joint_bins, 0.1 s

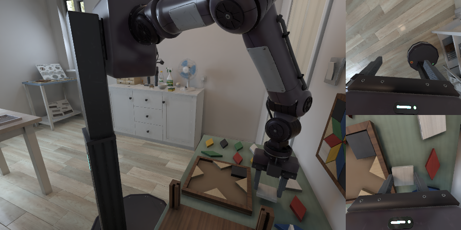R joints 37 93 -82 92 -45 1 62, 275 -554 48, -1 0 -100, 46 -89 0, 53. L joints -11 108 0 128 -69 7 131, 339 364 244, 0 0 -100, 0 -100 0, 110. Torso joints 836. Base. Camera -201 -740 442, 51 79 -34, 84 -54 1

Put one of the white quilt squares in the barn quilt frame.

126 137 122 141 137 124 126 110 127 128 129 128 128 128 128 255 128 128 128 128
